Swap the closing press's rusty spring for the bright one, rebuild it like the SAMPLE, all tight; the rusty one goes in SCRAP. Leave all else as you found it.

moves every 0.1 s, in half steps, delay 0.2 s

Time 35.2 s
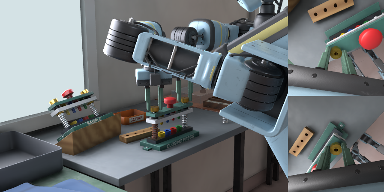C513 R537595646501600500595499531027e596545696 L511596618500600501595500531027e495529542

R500500500499388504500 L500498498496390499500e510478502
R500500500499390504500e505502503 L500498498498390500500
R500498500499390504500 L502498500498388500500
R500500500499396504500 L502498500498396500500
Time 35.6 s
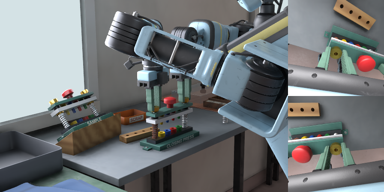C513 R537595646501600500550500587027e596546696 L511596617500600501550499586027e496526542

R500500500500434502500 L502498500498434500500
R500500500500476502500
hold
hold
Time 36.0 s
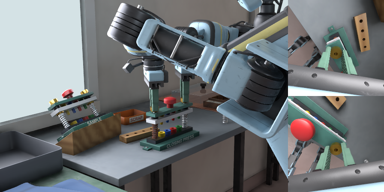C513 R537595646500600500483500599027e596547696 L511596617500600501483499599027e498522542

R500500500498514501511 L502498500498514500511e501500502
R500500500498534500500 L502498500498534500500
R500500500500566500500 L500500500500566500500e495510497
R500500500500594498500 L498502500502594500500
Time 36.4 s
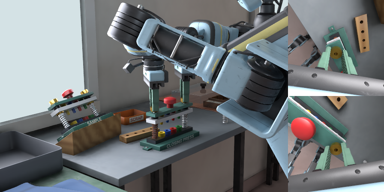C513 R537595646500600500485500599031e596547696 L511596617500600501486499599034e498522543

R500500500499608498500e504488501 L499502498500608500500e490522498
R500500500499612498500 L500500500500612500500
R500498500500612500500 L500500500502612500500e492518498
R500500500500610498500 L498500500502612500500
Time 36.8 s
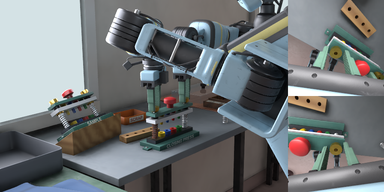C513 R537595646500600500555500583038e597545696 L511596617500600500556500583038e496527542

R500500500499610498500 L499500498502612500500
R500500500499612498500e502488499 L500502500500610500500e494518499
R500500500500612498500 L500500500500610500500
R500500500500612498500 L502498500502612500500e496516501
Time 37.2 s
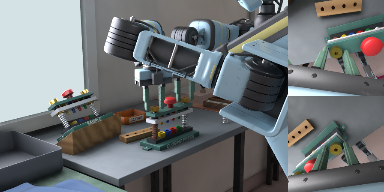C513 R537595646500600499599500515038e597543696 L511596617500600501599500515038e494531542

R500500500498612500500 L500500500502612500500
R500500500498612500500 L500500500502612500500e496514499
R500500500499610498500e502484499 L498502500502610500500
R500500498500610498500 L500500500502612500500
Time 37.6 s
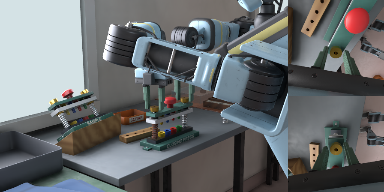C513 R537595646500600500583500445038e597542696 L511595617500600501583500445038e493534542

R498498500500612498500 L500500500502612500500e498512501
R500500500499612498500 L500502500500612500500
R500500500499612498500 L500500500502610500500e498510500
R500500500499612498500e499486496 L500500500502610500500
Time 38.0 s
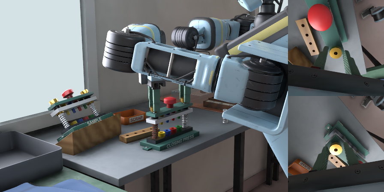C513 R537595646500600500516500401038e597539695 L511596617500600501515500401038e492537542

R500500500500610498500 L498498500502612500500
R500498500500610498500 L500500500502612500500
R500502500499612498500 L500502498502612500500e498514501
R500500500499604498500 L500500500502604500500
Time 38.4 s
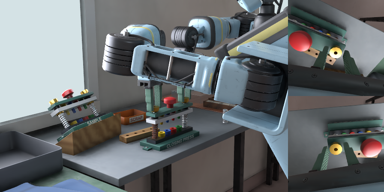C513 R537595646500600500430500429038e597537695 L511595617500600500429500429038e492541542

R500500500500564498500 L500500500500564500500
R500500500500524500500 L500500500500524500500e500498500
L500500500
hold
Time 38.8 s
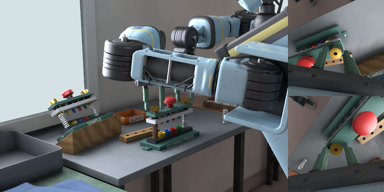C513 R537595646500600500402500481038e597535695 L511596617500600500402500481038e491542542

R500500500500496500462 L500500500500496500462
R500500500500486500500e500492498 L500500500500484500500
R500500500500468500500 L500500500500468500500
R500500500502434500500 L498500500498436500500
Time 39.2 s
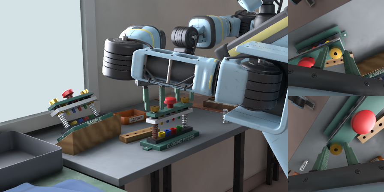C513 R537595646500600500402500480029e598535695 L511596617500600500402500480028e491542542

R500500500501404502500 L498500500498404500500e502486499
R500500500500392502500 L498500500498390500500
R500500500500390502500 L498500500498388501500
R500500500499388504500e501508502 L498500500498388501500e504484501
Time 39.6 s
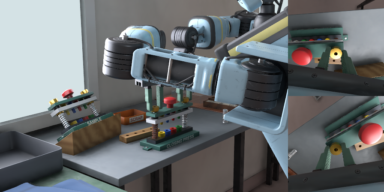C513 R537595646500600500427500432027e597537695 L511596617501600501426501432027e492540541

R500500500499388504500 L498500500498386500500
R500500500499388504500 L496500499496386499500
R500500500499388504500 L496500499496388499500e504484501
R500500500499390504500 L496500499496388501500
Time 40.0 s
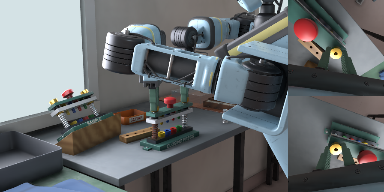C513 R537595646501600500491500400027e597538695 L511596618500600501490501400027e492538541

R500500500500390502500 L497500497496388501500
R500500500500388502500e500506502 L499500498496386499500e504484499
R500500500500388502500 L499500498496386499500
R500500500501388502500 L499500498496388499500e506478499
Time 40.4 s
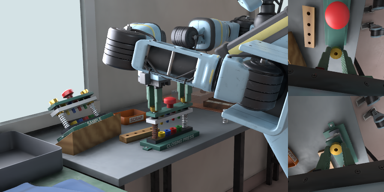C513 R537595646500600500567500426027e597542696 L511596618500600501567501425027e493535541

R500500500501388504500 L499500498497388497500
R500500500499388504500 L499500498497388497500
R500500500499388504500e501506502 L500500498497386497500e506484501
R500500500501388504500 L500500498497386497500
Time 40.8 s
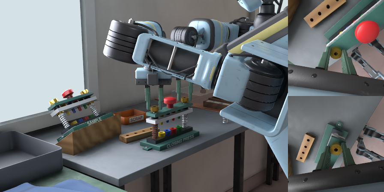C513 R537595646500600500600500500027e596543696 L511596618500600501600500500027e494531542

R500500500501388504500 L500498498496388499500e508478500
R500500500499390504500 L500498498498388500500
R500500500499388504500 L500498498498388500500e510474500
R500500500499388504500 L502498499498388500500
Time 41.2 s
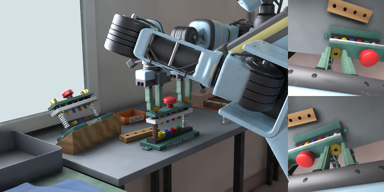C513 R537595646500600500567500574027e596545696 L511596618500600501567500574027e495527542

R500500500499396504500e505502503 L502498499498396500500
R500500500500434502500 L502498500499436498500
L502498500499478498500
hold
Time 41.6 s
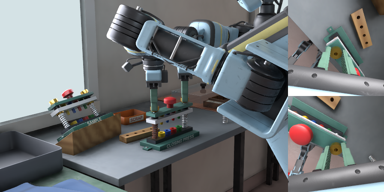C513 R537595646500600500486500599027e596546696 L510595617499600501486499599027e498522542

L502498500498500500500
R500500500500502502511 L502498500498502500511
R500500500500514500500 L502498500498514500500
R500500500500532500500 L502500500500532500500e500502502
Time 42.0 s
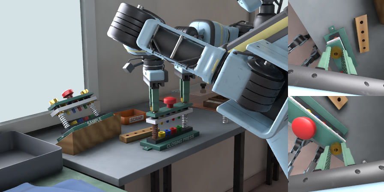C513 R537595646500600500482500598028e596546696 L510595617500600501482499598028e498522542

R500500500498560500500 L500502500500560500500
R500500500498584500500 L499500498500586500500
R500500500499596498500 L499500498500596500500e490522498
R500500500500600498500 L498500500502598500500
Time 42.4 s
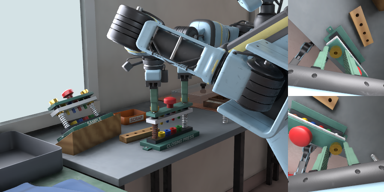C513 R537595646500600500515500599038e596546696 L511595617500600500515500599038e497523543

R500500500500600498500e500490500 L500500500502600500500e494514499
R500500500500598498500 L500502500500600500500
R500498500498598500500 L500500500500598500500
R500500500498600500500e502490500 L498500500502598500500e494516499
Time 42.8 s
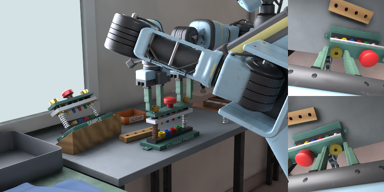C513 R537595646500600500583500555038e596545696 L511595617500600500584500555038e495529542

R500500500500600498500 L500500500502600500500
R500500500500598498500 L500500500502600500500e496512499
R500500500499598498500 L498502500500598500500
R500500500498592500500 L500500500500592500500
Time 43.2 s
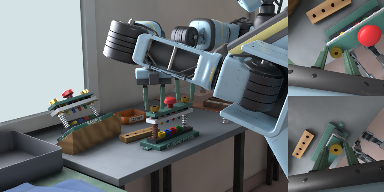C513 R537595646500600500600500494038e597543696 L511595617500600500600500493038e494531542

R500500500500558500500 L500500500502558500500e498506500
R500500500500522500500
L500498500500502500500
R500500500
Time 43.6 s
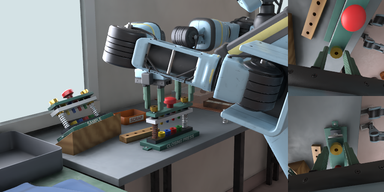C513 R537594646499600500582500443038e597542696 L511595617500600501582500443038e493534541

R500500500500496500462 L500500500500498500462
R500500500500486500500 L500500500500486500500
R500500500500468500500e502496500 L500500500500468500500
R500500500500440500500 L500500500498440500500
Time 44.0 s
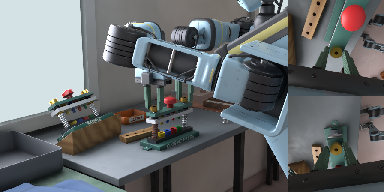C513 R537595646500600500584500445028e597542696 L511595617500600500583500445028e493534542

R500500500501414502500 L500500500498416500500
R500500500501402502500 L500500500498404500500e506482501
R500500500501402502500 L498500501498400500500
R500500500500402502500e498506500 L498500501498400500500
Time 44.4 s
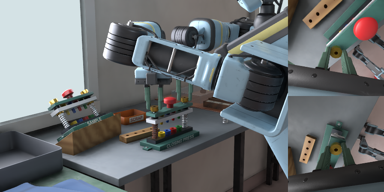C513 R537594646500600500600500492027e597543696 L511595617500600500600500491027e493533542

R500500500500400502500 L498500501498400500500
R500500500500400502500 L498500501498400500500e508480502
R500500500499400504500 L498500501498400500500
R500498500499400504500e505502503 L498498501498400501500
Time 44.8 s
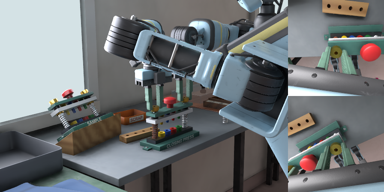C513 R537594646501600500573499568027e596545696 L511595617501600500573499568027e495528542

R500496500499402504500 L498496501498400501500
R500494500500402502500 L498496500498400501500e512474503
R500494500500408502500 L498494500498408501500
R502496500500442502500 L498496500500442500500
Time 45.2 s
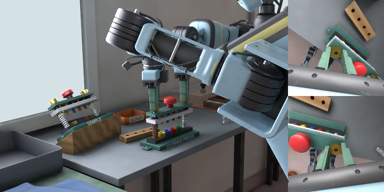C513 R537594646500600500517500599027e596546696 L511595617501600500517500599027e496525542

R500500500500478500500
hold
R500500500
R500496500 L498496500
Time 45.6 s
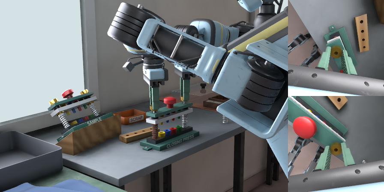C513 R537594646500600500481500598027e596547696 L511594617501600501482499598027e498522542

R500482500 L498482500
R499466504 L494468499
R499460514500502500500 L477478492
R497468528500506500500 L456502487e492504484
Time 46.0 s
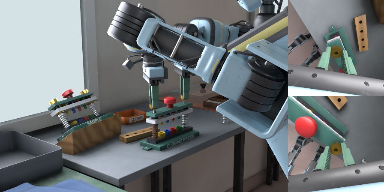C513 R537591646500600500481500598027e596546696 L510592617500600501482499598027e498521542

R494498544500508500500 L442530486e487516485
R492530558500510500500 L440550486
R493552562500512500500e529522515 L438558485
R493556562502512500500 L438560483
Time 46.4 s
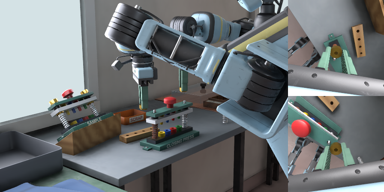C513 R536588653500600499486501599027e599544697 L501594615501600500482500598027e496522539

R494556560502510500500 L438558483
R493556562500510500500 L438558483
R493558562500510500500 L438558485
R494558560500512500500 L442560484500498500500e490538500
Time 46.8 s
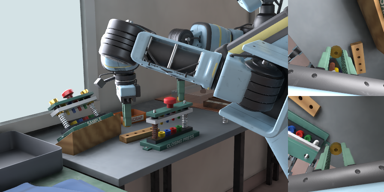C513 R535601669500600500495500600027e605551700 L485609611501600500482500598027e491533536

R496562550502510500500 L462560489e494532501
R497566540502508500500 L482558496e496528507
R498566524 L494548499
R500558510 L498528500
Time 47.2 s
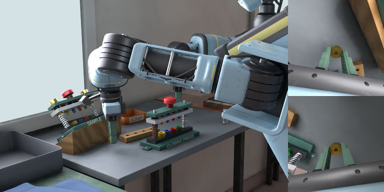C513 R533615680500600500502500600027e608557701 L477622608501600500482500598027e490541536

R500544500 L500512500
R500528498
hold
R500508500
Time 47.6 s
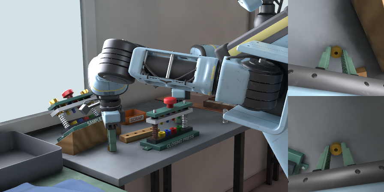C513 R533624681500600500503500600027e607561701 L476625608500600501482499598027e490543536

hold
hold
R500500502 L500500502500500500500
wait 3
R500502500500500500523 L500500498500500500535
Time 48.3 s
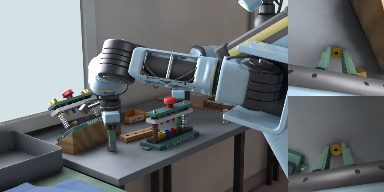C513 R533624681500600500503500600027e608561701 L476625608500600501482499598027e490543537

hold
L500500500
hold
R500498498
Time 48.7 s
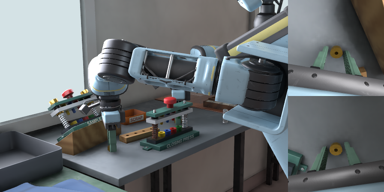C513 R533625681500600500503500600050e608561701 L476625608500600501482499598047e490543536

R500486498 L502486500
R500468500 L506466501
R500456500 L519446507500492500500
R500454500 L539436518500484500500
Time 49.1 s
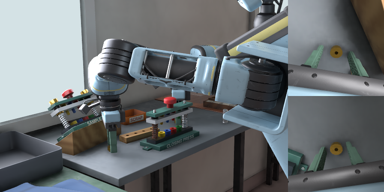C513 R533623681500600500503500600050e608560701 L477623608500600501482500598062e490541536

R500468500 L556432524498478500500e516450518
R502488500 L567432530498474500500
L571432531498470500500
L571432531500470500500
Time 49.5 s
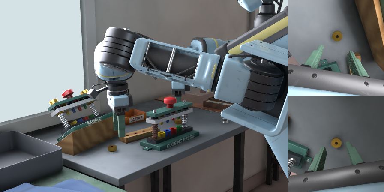C513 R533615681500600500503500600050e608558701 L484612611500600501472500596062e492534537

L569432531500472500500
L571432531500472500500e532452530
L571434531498470500500e536452531
L571434531499470498500e538456532
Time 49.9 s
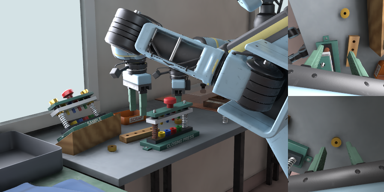C513 R533615681500600500503500600050e608557701 L501595619500600501449499586062e499521544

L569458531500472498500
L567492530500472500500
L548538522500480500500
L520576511
